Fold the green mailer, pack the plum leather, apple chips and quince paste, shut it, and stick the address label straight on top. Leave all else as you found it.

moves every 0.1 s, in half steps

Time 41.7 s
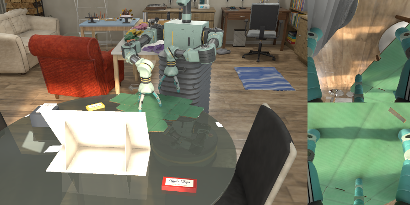C524 R485687652500600500544500590142t500418647i572542646m429542646e458620716 L525681710500600500556500417140t500578647i568461647m432461647e573613660

Ri499499501
R501522506
Rm500498500
Ri498498501
Rm500498501
L500498497
hold
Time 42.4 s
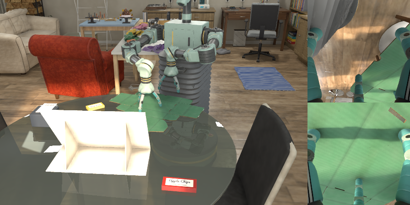C524 R485687652500600499544500590142t500418647i572542646m429542646e458620716 L525682710500600500556500417140t500578647i568461647m432461647e573613660

Ri497498502m500497501
hold
Ri497497502
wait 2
R500526503 L498516493
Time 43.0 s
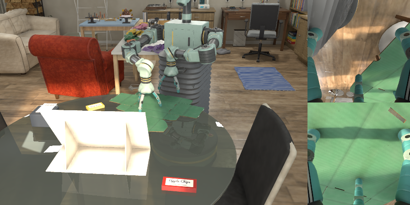C524 R485687652500600500544500590142t500418646i572542646m429542647e458620716 L524682710500600500556500417140t500578647i568461647m432461647e573613660

R500530503i497497502m500497501 L495530488
L495540488
Ri496496502 L496536489
R502530504m500496501 L495524488
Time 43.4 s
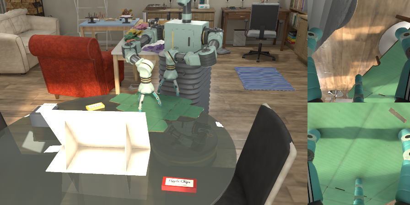C524 R485687652500600499544500590142t500418647i572542646m429542647e458620716 L524687708500600500556500417140t500578647i568461647m432461647e574618660

R502530507 L491512480
R504530511i496495502m501495500 L488502477
R505530512 L488498474
R505530512i495495502 L488496477
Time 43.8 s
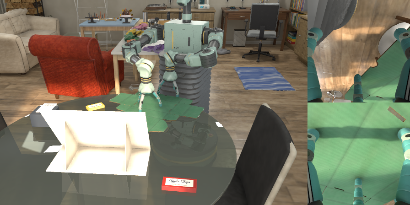C524 R486687652500600500544500590142t500416646i572539646m428539646e458620716 L523688706501600501557500418139t500576647i568461647m435458647e575619660

Rm501497501 L488494480
Ri494498502 L490492484t500503499
Rt500503502i494499503m501500502 L490492487
Rt500504502i494500503m502501502 L492490488495506503500t500504499m495504499
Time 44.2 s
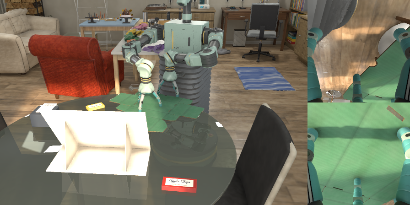C524 R486687652501600500544499590142t500415646i572539646m428538647e458620716 L523688705501600501558501418138t500576647i568461647m437457647e575619660

L493490489491506505500m494504499
Rt500505502i493501503m502502501 L493488489488506505500t500505499m493504499
Rt500505502i493501502m502502500 L493488489485506509500m492505498e493492502
Rt500505502m503503500 L492486488482504509500t500506498e490490502
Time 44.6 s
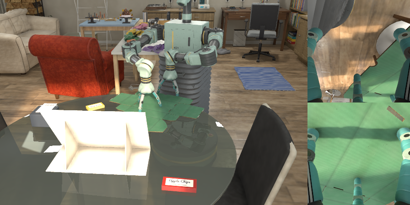C524 R485687652500600500544499590142t500416646i572539647m428538647e458620716 L523687705499600498558499418138t500576648i568461647m436458647e574617660

Rt500506502i493502502 L492484488478504511500m491505498
Rm503504501 L490482487474504512500m491506498
L490482484474504512500t500506498m490506498
Rt500506502i492502502m504504501 L490486484480504509500t500507498m489506498
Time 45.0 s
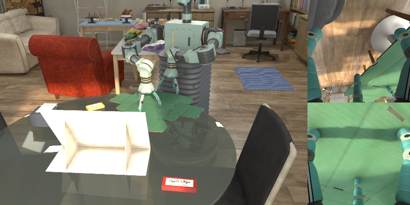C524 R485687652500600500544500590142t500417646i572540647m428539647e458620716 L523685705494599487558493418138t500577647i568461647m436459647e571614661

Lm488507498
Lt500507497m488507497
Ri492503502 Lm487507497
Rm505505500
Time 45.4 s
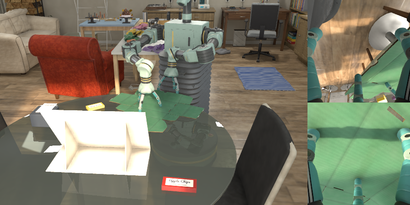C524 R485687652500600500544500590142t500417646i572540646m428540647e458620716 L522684705491598483557491418139t500578646i568461647m435460647e570613661

Lm487506497
Rt500506502m506505501 Lm487506497
Rm506505501 L490494481493502502500m486506496
Rt500507502i491503502 L489484473489502504500
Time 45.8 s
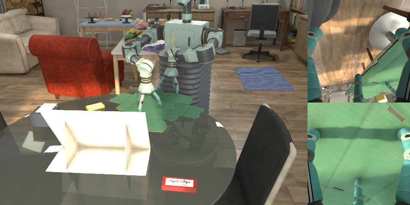C524 R485687652500600500544500590142t500417646i572540646m428541646e458620716 L522683705491598482557491418139t500578646i568461647m434461647e570613661

L484472463486502504500m486506496
Ri491504502m507504502 L480462458489502504500m485506496
L477456452
R505530509 L480456452m487504496
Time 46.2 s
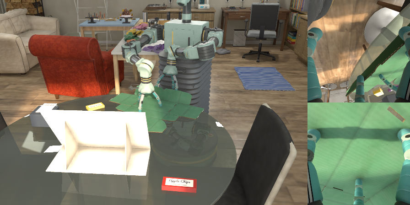C524 R485687652499600499544501590142t500419647i572541646m428543646e458620716 L520678699488597478555488418142t500583644i568461647m427464646e571608661

R504530508 L482456446t500497502m490503497e532476490
R504530508i491503503m508502502 L485462436t500495502m494502497e541486487
R502530507m508501502 L486472426m496501498e548504485
R503530505t500504501i490501503m508500502 L486486416499498504500m498501499
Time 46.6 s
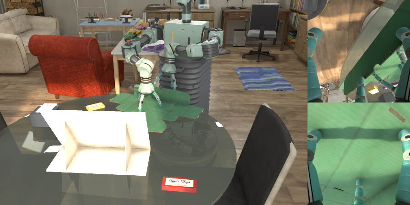C524 R485687651499600499544501590142t500420647i572543646m428544646e458620716 L517673689489597478555487417142t500579646i568461647m425463644e577605659

Rt500503502m508499503 L486500413505498504500m499501500
R503530505t500502501m508498503 L486512413510498503500m499504500
Ri490499503m509497504 L490522421518498500500m501504501
Rt500501500m509496503 L489532431521498497500m502504501
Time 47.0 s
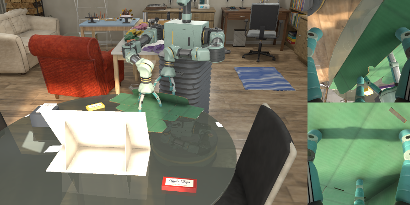C524 R485687651499600499544502590142t500421647i572544646m428545645e458620716 L515674678488598482555492417142t500579646i568461647m425462644e585610657

Ri490498503m509495504 L490536443523498491500m503504502
Rt500500501 L489536457523500485500m506497502
Ri489497503m509494504 L490534468521500484500t500501500m506496501
Rt500500501i489497504 L492540472519502487500m503498501
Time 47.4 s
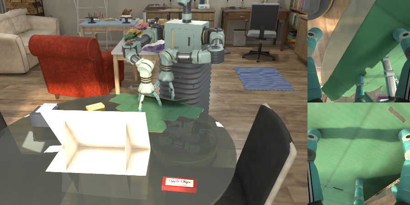C524 R485687651499600499544501590142t500419647i572542646m428543646e458620716 L514678671495600494556498417140t500575647i568461647m428463645e585614657

Rm510494504 L494538479515502489500t500504500m505498502
Rt500501500i489498504 L494540482t500505500m506498502
Lt500506499
Rt500502500i488499504m510496504 Lt500508498m506500502
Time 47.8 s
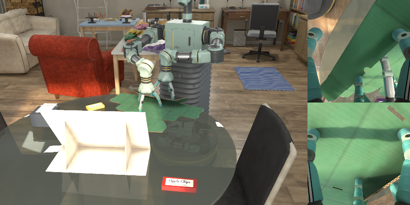C524 R485687652500600500544500590142t500417647i572540646m428541646e459621715 L513677670495600495558499419139t500574648i568461647m430460646e584614658

L501532493508508494500t500509498
Ri488500504 L509512505504508493500t500509498
L516494521499508494500t500509498m507501503
Ri487499504m511496504 L525476539499508494500t500509497m509501503
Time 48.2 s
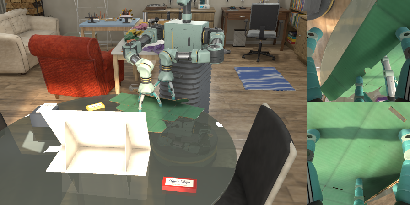C524 R485687651500600499544501590142t500419647i572543646m429543646e459620715 L514677671495600493557497418142t500582646i568461647m427460645e584613657

R501530506t500502501 L531466560t500504498m511501504
Rm510493505 L535464570505504494500t500497501m509502503
Ri487495505 L535474570509502495500t500495502m501501501
Rt500501500i486495505m511492505 L533488566514502493500t500494502m496500499e504490498
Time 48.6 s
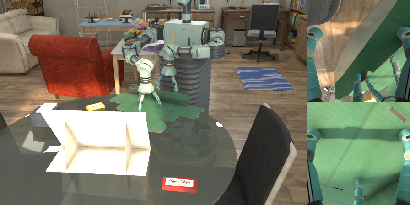C524 R485687651500600499544501590142t500419647i572543646m429543646e458620716 L520672682498600496555498417139t500580647i568461647m437461648e585606657

Rt500501500 L545500558512500495500t500495501m495500498e515502497
Rt500501500i486494505 L566510549m496500498e538510495
Rt500501501m511492505 L591520531504496498500t500500499e569516492
Rm511492504 L608526504501492498500e601520490
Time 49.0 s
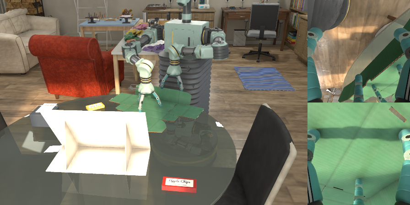C524 R485687651500600500544500590142t500418646i572543646m429542647e458620716 L531674690500600500556500417139t500577647i568461647m433461647e590607656

Rt500501501i486494505m511492504 L617530480501486498500e623528495
Ri485494505m511492504 L620532464501484498500t500501500
Ri485493505 L621534457500482500500
Rm511491504 L619534453500482500500
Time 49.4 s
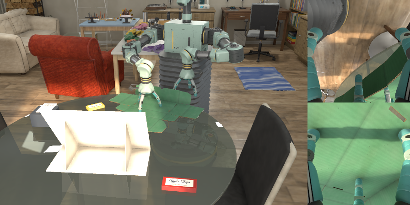C524 R485687651500600500544500590142t500418646i572542646m429542646e458620716 L548678685500600500562500422140t500578646i568461647m433461646e611611656

L614532446500484500500
L607532436501488498500
Ri484493505 L585526438498492499500
Rm512491505 L551516457
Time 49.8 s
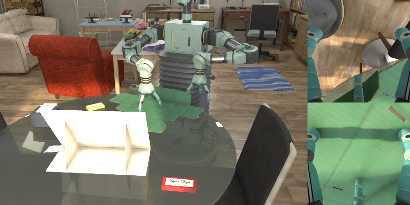C524 R485687651500600500544500590142t500417646i572542646m429542646e458620716 L567684675500600500569501427140t500578646i568461647m433461646e634615662

Rt500502501
hold
Ri484493506
Ri483493506
hold
Ri483492506m512490505
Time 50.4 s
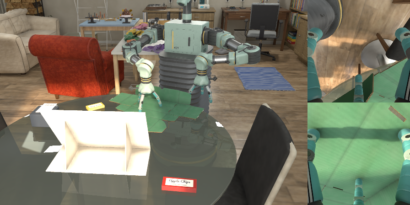C524 R485687651500600500544500590142t500417646i572542646m429541646e458620716 L569685673500600500569500427140t500578646i568461647m433461646e637615663

Rt500503501 L497500500
hold
Rm512490506
Ri482492506 L497500500
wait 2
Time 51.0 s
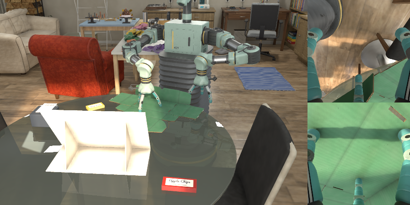C524 R485687651500600500544500590142t500418646i572542646m429541647e458620716 L568685673500600500569500427140t500578646i568461647m433461646e637615663

Ri482491506 L490492465
L482488434501504498500
L477488418500512500500
Rm513490505 L477492427500520500500
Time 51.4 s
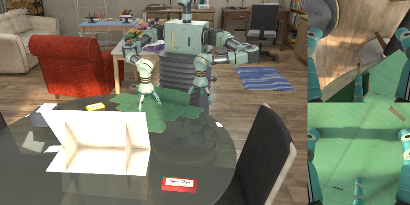C524 R485687651500600500544500590142t500418646i572542646m429541647e458620716 L566684664500600500566500425140t500578646i568461647m433461646e635614663

Rm513490504 L478496438500526500500
L479498444500528500500
Rt500504502i481490506 L475500448500528500500m499501500
L470502452500528500500m498501500
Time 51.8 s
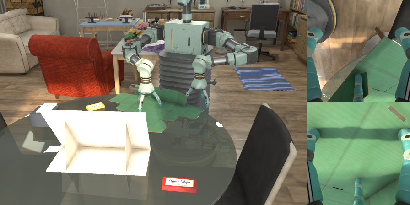C524 R485687651500600500544500590142t500417646i572541646m429541646e458620716 L563683655500600500553500415140t500578646i568461647m434460647e632615661

L466502456500528500500
L465502458500528500500m497501500
Rm513489505 L462502464500528500500
L459502468500528500500
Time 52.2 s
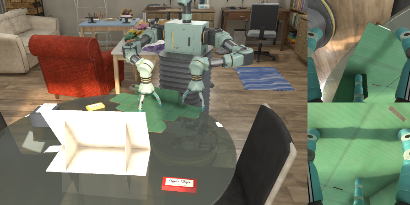C524 R485687651500600500544500590142t500418647i572541646m429541646e458620716 L557684648500600501539501408140t500578646i568461647m433461647e626617660

Ri480490506 L456502474500528500500
L455500479500528500500
L456500482499528502500
L455498489499530502500m498499499
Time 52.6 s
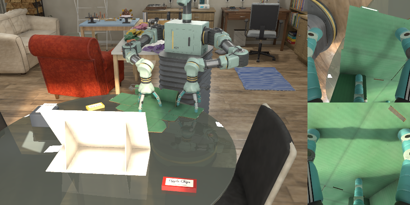C524 R485687651500600500544500590142t500417647i572541646m429541646e458620716 L550684645500600501523501403140t500578646i568461647m432462647e619618658

Rt500505502 L455498492497530500500
Rt500505501 L457496496498530499500
Ri480490506 L457496501498528499500
Ri479490506 L459496505500528500500m498499499
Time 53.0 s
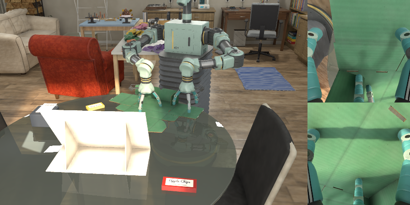C524 R485687651500600500544500590142t500417646i572541646m429541646e458620716 L543684644500600500507500400140t500578646i568461647m432462647e612619657

L460496511500528500500
L461496512500528500500
L466496516500528500500m498498498
Rt500506502 L470496517500528500500
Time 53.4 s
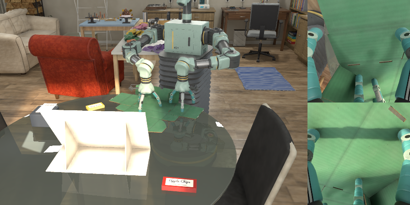C524 R485687651500600500544500590142t500417646i571541646m429541646e458620715 L538683646500600500493500400140t500578646i568461647m432462647e607619657

L475498521500526500500
Rt500506503 L477498522500526500500m498498499
Ri479489506 L479500529500526500500
L483500533500524500500m498498500
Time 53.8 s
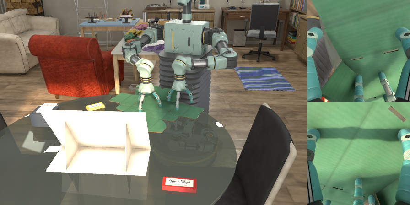C524 R485687651500600500544500590142t500418647i571541646m429541646e458620716 L534683650500600500476500403141t500578646i568461647m431461646e604620657

L491500526500518500500
R501530506500500500500t500506502
Rm514489506 Lm500499500
L501500498501498498500m501499500
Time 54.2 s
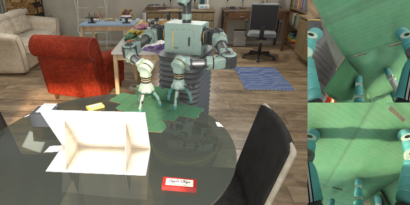C524 R485687651500600500543500590142t500418647i571541647m428541646e458620716 L533683653500600500470500405142t500578646i568461647m430460646e603620657

L506498484501488498500
L513498469500476500500
Rm515490505 L521496463500470500500m501500501
L527498468500468500500m501500501
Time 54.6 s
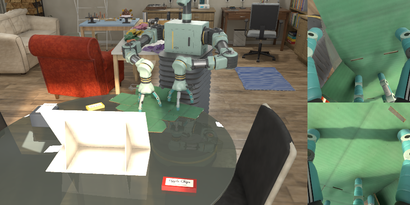C524 R485687651500600500543500590142t500418647i571541647m428541647e458620716 L535683648500600500482500402141t500578646i568461647m431460646e604620657

Ri479488505 L528498476500470500500m502500501
L528498482500470500500
Ri479488506 L531498487500472500500m501500500
L536498488500472500500m500501500
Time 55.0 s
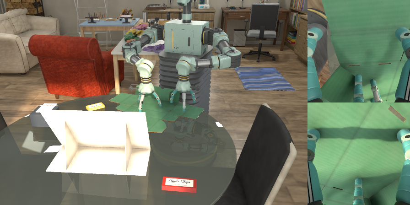C524 R485687651500600500544500590142t500417646i570541646m429541647e458620716 L540683645500600500499500400140t500578646i568461647m433460647e608619657

Ri480489506 L539498493500472500500
L542498493500470500500
Rm515491505 L552500499500466500500
L562498497500464500500
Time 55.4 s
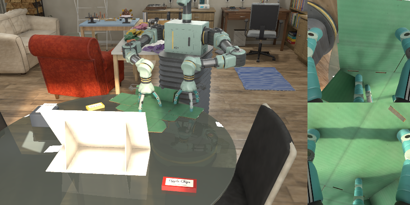C524 R485687651500600500544500590142t500418647i570541646m429541647e458620716 L548683645500600500516500401140t500578646i568461647m433461647e615617657

L544490466500470500500
Ri480489507 L513480428499478502500
L476478400495480506500
Rm515491505 L457480392492474509500t500504500i503498499m496498499
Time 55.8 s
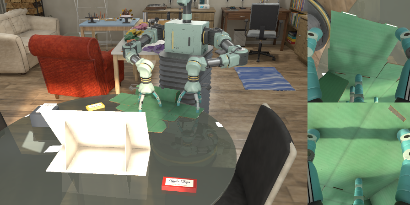C524 R485687651500600500544500590142t500418647i571541647m429541647e458620716 L550680634498600499530499405140t500578646i568461647m433461647e618616658

Ri480490506 L447486394489466514500
L445490400486462517500i503498500
L445492403485460519500m499499500
Ri481490506 L445492403485460519500
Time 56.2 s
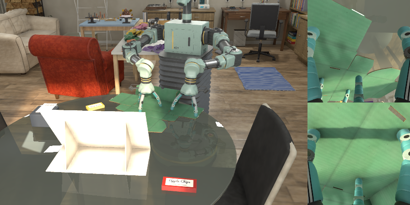C524 R485687651500600500544500590142t500418647i571541647m429541647e458620715 L541678617490599491550497413142t500582646i571458646m429459646e609617657

L445492403485460519500
L445494403485460519500
L444494405485460519500
L446494409486462517500
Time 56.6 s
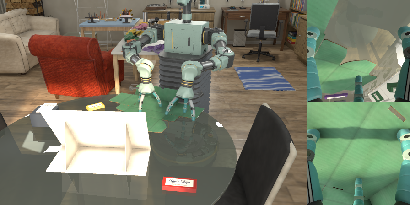C524 R485687651500600500544500590142t500418647i571541647m429541647e458620715 L532677600483597480568497427142t500582646i571459647m429459647e598618656

Rt500505502 L461496434490474512500
Ri481490505m515490505
L493498489
hold
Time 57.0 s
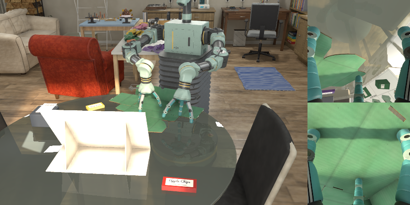C524 R485687651500600500544500590142t500418647i570541647m429541647e458620715 L528677594481595475575498433142t500582646i571459647m429459647e590618657

hold
Ri482491506
R500530503 L497508500
L496522502
L493532502
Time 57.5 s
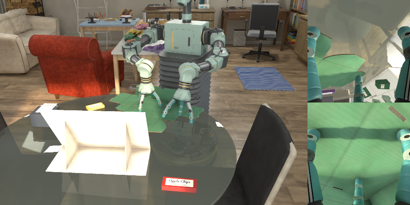C524 R485687651500600500544500590142t500418647i571541647m429541647e458620715 L528678594481595475575497433142t500582646i571459647m429459647e590619657

R500530503t500504501i482491505 L492532504
L491524505
R503530503 L485514509
R506530502 L481506510
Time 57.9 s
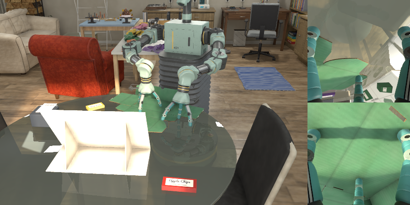C524 R485687651500600500544500590142t500418647i571541647m429542646e458620715 L527682594481595475575497433142t500582646i571459647m429459647e588621658

R508530499m514489505 L476506514
R510530500 L477504512
Rt500503502 L482502509i499496499
Rm512488505 L488500505i499494499
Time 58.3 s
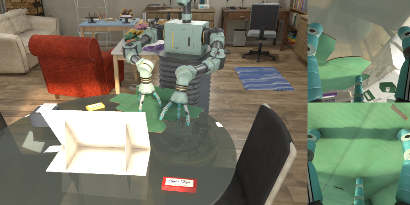C524 R486687651501600500544500590142t500418647i571541646m431542647e459620715 L525682596482595476574497433142t500582646i573467647m429459647e586621658

L492498504i499492499
Rt500503501i482491506m510488505 L493496502i499490499
L493494502i499489498
Rm509488504 L493492502i498488498
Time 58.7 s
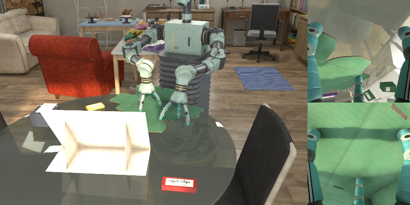C524 R486687651501600500544500590142t500418647i571541647m432542647e459620715 L525681596482595475574496432142t500582646i573467647m429459647e587621658

Rt500502501 L492488504500496503500i498487498
Rm508488504 L492486504i498486498
Rm507488504 L489482504i498486498
L488478505i497485498
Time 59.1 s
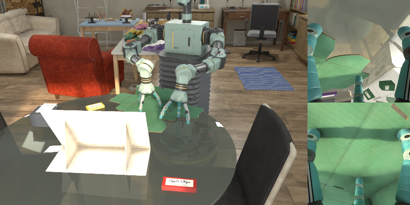C524 R486687651501600500543500590142t500418647i571541647m432541648e459620715 L525680596482595475574496433142t500582646i573466646m429459647e587620658

Rt500502500m506488503 L484472507i497484498
Rm505488503 L480464509i497483498
L475458511i497483498
Rt500502501m504488503 L466452516i497482497
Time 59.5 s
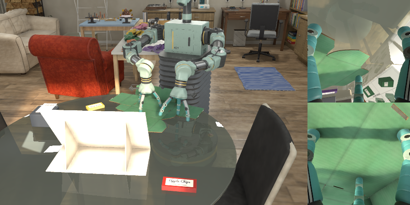C524 R486687651501600500543499590142t500418646i571541647m432541648e459620715 L524675596483595474573495432142t500582646i573464647m429459647e587617657

R502530504 L457452521i496482497
Rm503488502 L443454528i496481497
R499530504i482492505 L431466536i496480497
R498530506m504490502 L422482542502492504500i496480496
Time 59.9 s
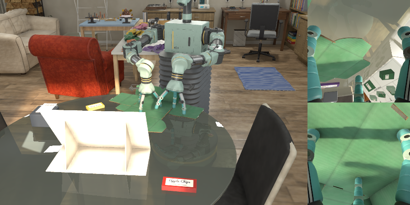C524 R486687651501600500543499590142t500417646i571541647m430539647e459620715 L520667598482595475573496432142t500582646i572461647m429459647e583612658

Rt500503501 L420508543501488506500
R496530505i483492505m504491503 L430532538499484504500i499489496
Ri484492505m505492503 L442540533499482504500i502497498
Rm505492503 L450546529499482504500i501501500e463520514
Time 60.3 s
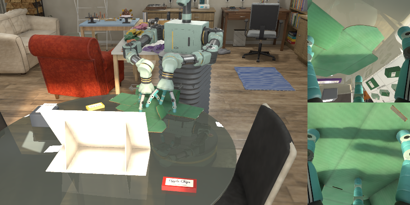C524 R486687651500600501542499591142t500417646i569541647m428539647e459620715 L506668605482595476578499437142t500582646i566440643m429459647e575614660

Rt500504502i485491505m505493503 L457550527501484506500i501505501e467520512
Ri486491505 L465552520502486504500i500507502
Rm506493503 L474552515502488504500i500507502
Ri487491505m506494503 L484544510i500507502
